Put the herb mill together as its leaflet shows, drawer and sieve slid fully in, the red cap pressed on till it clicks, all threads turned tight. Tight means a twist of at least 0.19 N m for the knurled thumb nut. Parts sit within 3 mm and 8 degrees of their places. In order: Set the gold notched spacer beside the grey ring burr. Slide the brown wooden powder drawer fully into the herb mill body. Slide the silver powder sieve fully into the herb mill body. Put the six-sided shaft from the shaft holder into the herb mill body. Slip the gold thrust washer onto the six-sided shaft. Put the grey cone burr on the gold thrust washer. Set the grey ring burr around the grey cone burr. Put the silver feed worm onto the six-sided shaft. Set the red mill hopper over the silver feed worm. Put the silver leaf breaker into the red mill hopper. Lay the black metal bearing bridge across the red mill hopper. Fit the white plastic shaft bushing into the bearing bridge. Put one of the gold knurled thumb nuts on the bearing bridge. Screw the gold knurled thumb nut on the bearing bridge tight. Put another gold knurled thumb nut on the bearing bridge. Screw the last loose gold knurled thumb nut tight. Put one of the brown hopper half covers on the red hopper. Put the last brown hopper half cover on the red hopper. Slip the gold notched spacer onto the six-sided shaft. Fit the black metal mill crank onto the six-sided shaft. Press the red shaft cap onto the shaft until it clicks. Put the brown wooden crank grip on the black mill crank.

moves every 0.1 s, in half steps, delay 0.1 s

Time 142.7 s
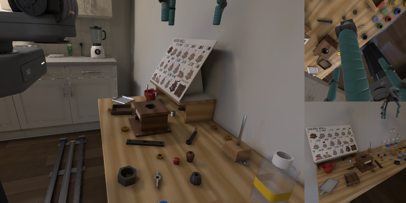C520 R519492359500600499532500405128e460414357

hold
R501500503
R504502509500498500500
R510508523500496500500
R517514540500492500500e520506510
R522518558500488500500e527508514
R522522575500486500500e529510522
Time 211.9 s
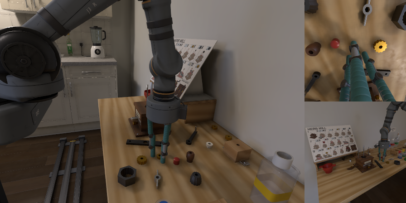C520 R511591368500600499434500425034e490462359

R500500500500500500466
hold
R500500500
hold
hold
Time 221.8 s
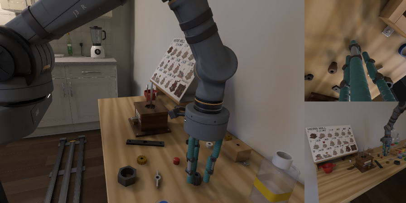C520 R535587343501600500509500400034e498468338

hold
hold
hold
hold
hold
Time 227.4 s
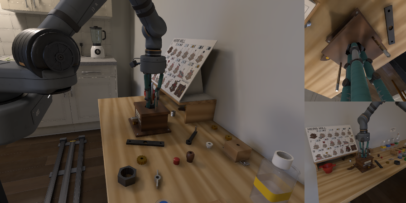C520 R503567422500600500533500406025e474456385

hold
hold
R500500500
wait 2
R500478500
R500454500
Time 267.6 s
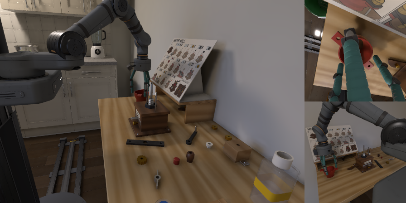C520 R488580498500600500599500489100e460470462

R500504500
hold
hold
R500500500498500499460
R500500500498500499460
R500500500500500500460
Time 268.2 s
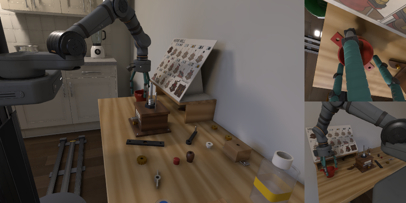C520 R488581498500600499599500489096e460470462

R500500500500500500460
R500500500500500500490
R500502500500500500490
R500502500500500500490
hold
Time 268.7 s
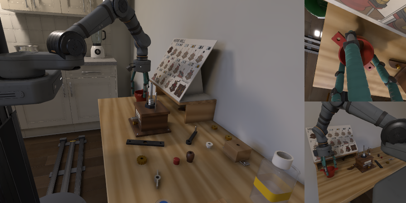C520 R488581498500600499599500489087e460470462

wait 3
R501474498
R502444492
R508418471500494500500
R513406444500488500500
R517402428500486500500
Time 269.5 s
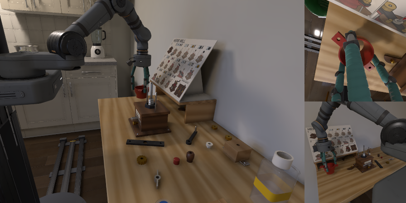C520 R489571496500600499600500491087e458464458

R519402424499486502500
R516404425499486502500
R519404424497484501500
R518404422497484501500
R520408418499484502500
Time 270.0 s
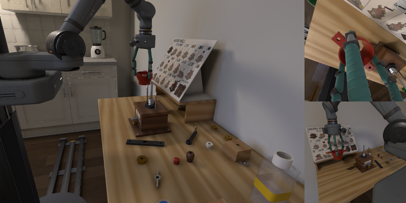C520 R493545476500600500600500504086e453450438

R523424408499486502500
R526438397497484501500
R529458387498484499500
R529478382500484500500
R529492378500484500500
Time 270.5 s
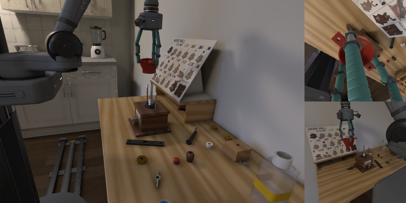C520 R500526450500600500598500519087e450444420

R528500384497484501500
R522514410497488501500
R515528440498492499500
R508540472
R502546492
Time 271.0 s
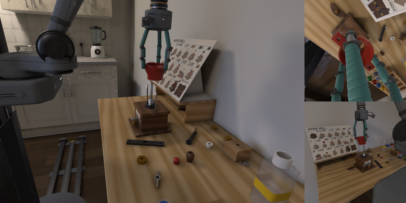C520 R506528423499600499595501532087e451444406

R500558500
R500564500
R500556500
R498542499
R498520499
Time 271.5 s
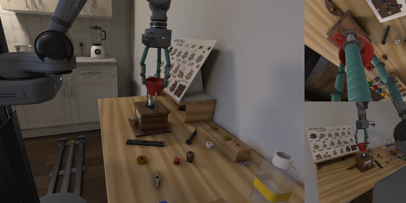C520 R506544422499600499595501532086e455446406

hold
hold
hold
hold
R487504500500498500500
R476512499500496500500
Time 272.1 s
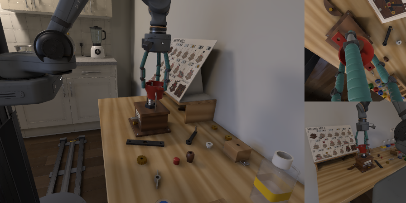C520 R506546422500600499595501532086e456447406

R479514498
R489514499
R497516501
R500514500
R500508500
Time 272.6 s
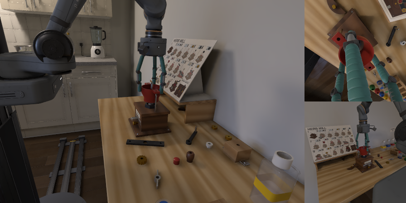C520 R502551422500600499594501534086e455446406

hold
hold
hold
R498504499
R499508497
R499512497
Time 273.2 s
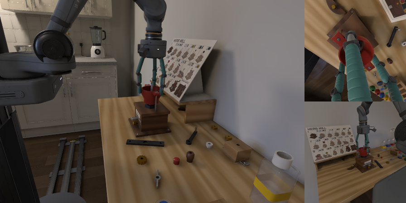C520 R502552422500600499594501534086e455447406

R500514500
R500510500
hold
hold
hold
R500506500
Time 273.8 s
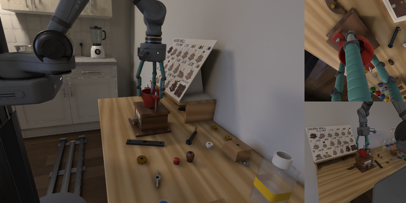C520 R502555422500600499594501534086e457447406

R500512500
R500510500
hold
hold
hold
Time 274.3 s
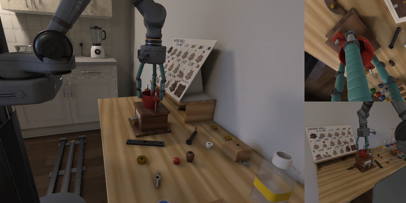C520 R502557422500600499594501534086e458448407

R500500500500500500510
hold
hold
hold
hold
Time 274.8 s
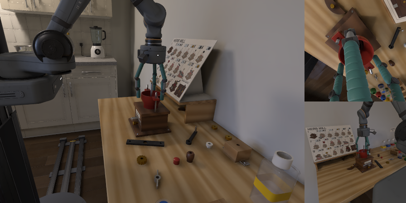C520 R502557422500600499594501534097e458448407

hold
R500478500
R499452502
R499428502
R500414500
R500412500
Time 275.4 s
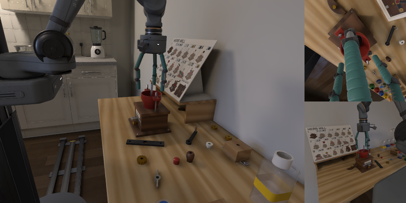C520 R502545422500600499594500534097e453445405

R499418502
R499438502
R500458500
R500480500
hold
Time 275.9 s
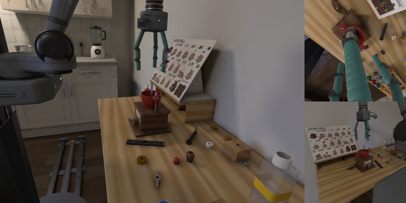C520 R502528422500600499594500533097e447443404

hold
hold
hold
B500496500
B500483500
B500467501
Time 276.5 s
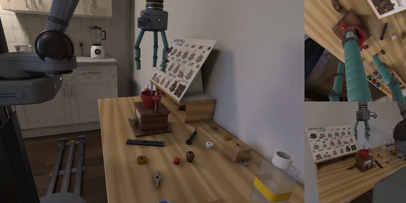C520 R502528422500600499594501533097e447443404

B500455501
B500452501
B500458501
B500472501
hold
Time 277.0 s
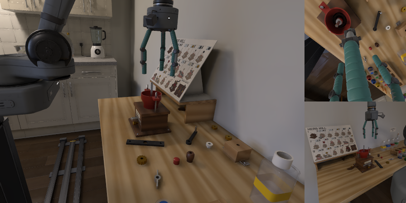C520 R509528401500600499594501534097e454443384

hold
hold
hold
R503500495
hold
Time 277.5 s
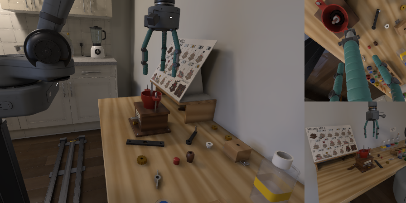C520 R509528400500600499594501534097e455443382

hold
R498502499500500500460
R499516484500504500460
R501532464500508500460
R500552444500512500460
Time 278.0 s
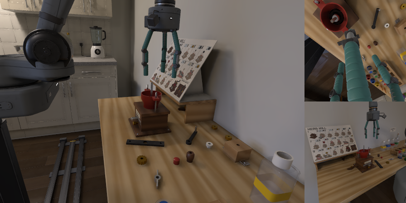C520 R510529398500600499594501533091e455443381

R499568428500514500460
R499578416501516498460
R500578414501518498500
R498578413500518500500
R498580413500518500500
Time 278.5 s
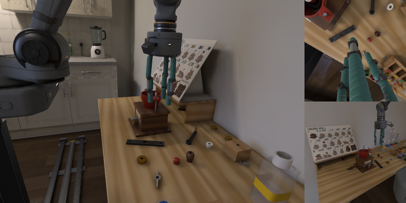C520 R509548379500600499598501520047e459445372

R498582413501518498500
R499582411499518497500
R498580413499518497500
R499578416500516500500
R499566428500514500500
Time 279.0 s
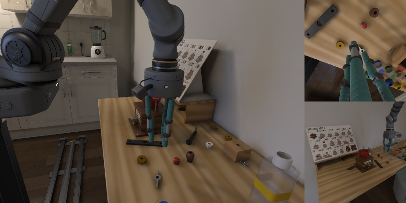C520 R509570355500600500600500503034e470452359

R501552442499512497500
R502534462499508497500
R499518479498504499500
hold
hold
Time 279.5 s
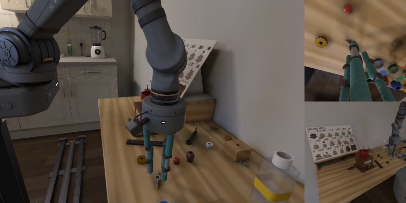C520 R509583342500600500600500494034e477460349

hold
hold
hold
hold
hold
R498518508500496500500
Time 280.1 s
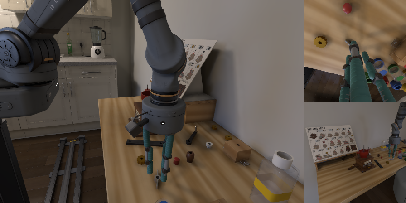C520 R509583342500600500600500494034e477460349

R495534513498494499500
R497536510498494499500
R501528503500498500500
R500516500
hold
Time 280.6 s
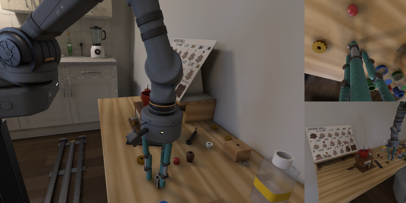C520 R508590343500600499600500497034e481464350

hold
R500500500
R500502500500500500466
hold
R500500500
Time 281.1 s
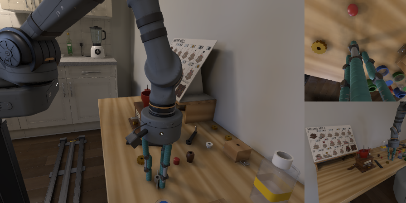C520 R508591344500600499600500497033e481465349

hold
hold
hold
hold
hold
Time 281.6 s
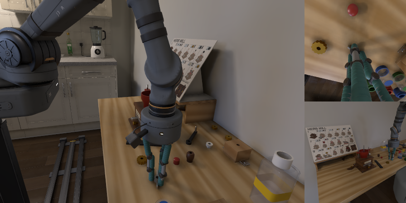C520 R508591343500600499600500497019e481465349

hold
hold
R500474500
R499446506
R498426530500496500500
R496416555500490500500
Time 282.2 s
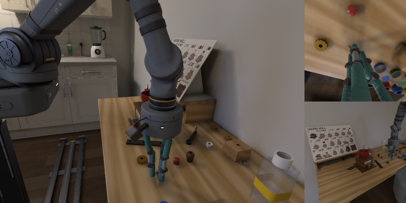C520 R508585344500600499600500497018e478461350

R497410571499488502500
R494412576501490503500
R493410578501490503500
R495410579501488503500
R495410579501488503500
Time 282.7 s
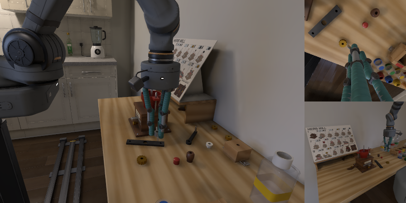C520 R507561361501600499600499506018e463447363

R494412580501488503500
R495420588501488503500
R495434597501488503500
R494452607501488503500
R493468613500488500500
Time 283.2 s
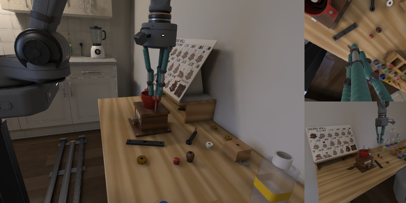C520 R506539384500600499598500517018e453442374

R493484621500488500500
R493496618502488501500
R495500605502490501500
R494500589502492501500
R494500563502494501500
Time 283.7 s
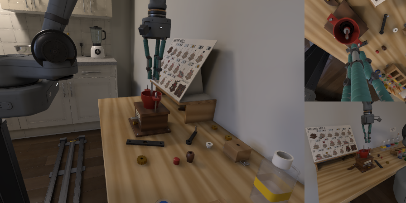C520 R504534414499600499596501528018e454443390

R496500538501496498500
R501500516501498498500
hold
hold
hold
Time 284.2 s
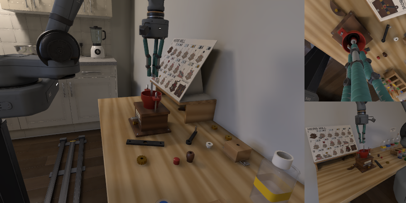C520 R503534424500600499595501531018e456444395

R496510491
R495522484
R497522485
R498518490
R499516497
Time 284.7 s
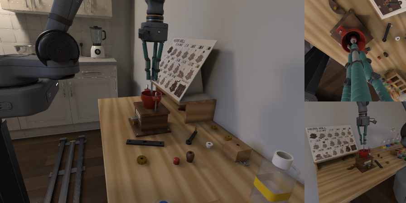C520 R503538422500600499595501531018e456443394

R500514500
R500508500
hold
hold
R500524500
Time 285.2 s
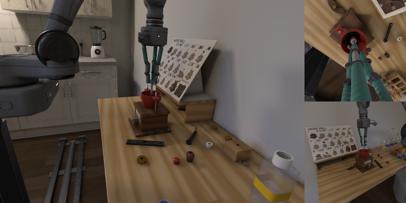C520 R503541421500600499595501531018e456444394

R501550503
R500564504
R498562504
R497548501
R498530499
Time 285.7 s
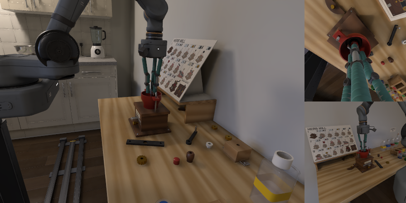C520 R502553422499600499595501531018e461447397

R500514500
R500504500
hold
hold
R500500500500500500510
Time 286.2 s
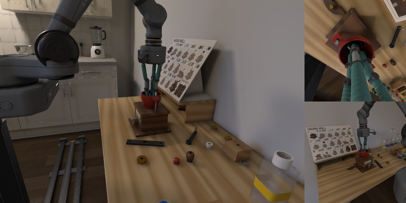C520 R502557422500600499595501531018e463448398

hold
hold
hold
hold
hold
R500478500
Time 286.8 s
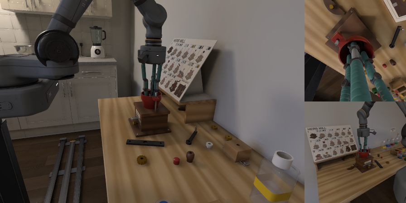C520 R502557422500600499595501531029e463448398

R500452500
R500428500
R500414500
R502410501
R499418502
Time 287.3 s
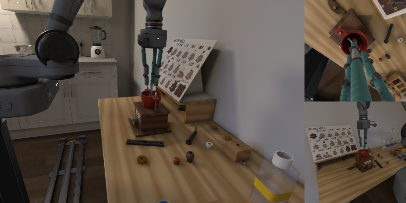C520 R502540422500600499595500531028e457444395

R499438502
R500460500
R503480499
hold
R500500500
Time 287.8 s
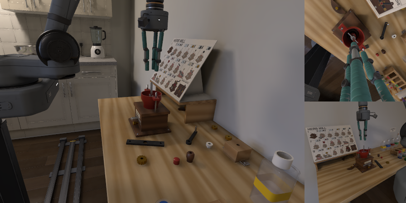C520 R502528422500600499595500531029e453442393

hold
B500502500
B500510500
B500525499
B500539499
B500547499
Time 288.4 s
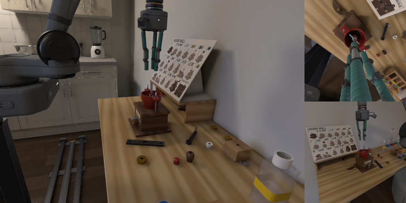C520 R501528425500600500595501531028e451442397

B500547499
B500537499
B500521500
hold
hold
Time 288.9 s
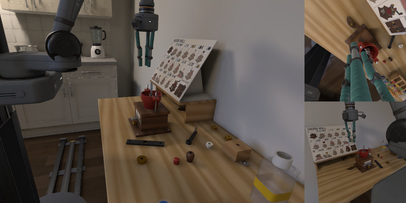C520 R494528447500600498595501531028e445442417

hold
hold
hold
hold
hold
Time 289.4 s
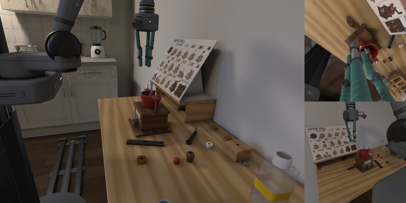C520 R494528445500600499595501531028e445442417

R502500474500498500521
R503500447
R506500415500498500500
R508500394500496500500
R507500382500494500500
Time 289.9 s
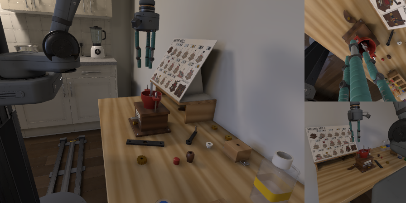C520 R495528435500600499595500532044e443441411

R506504379500494500500
R507522382500496500500
R509544392500494500500
R508572412500494500500
R506594431500494500500
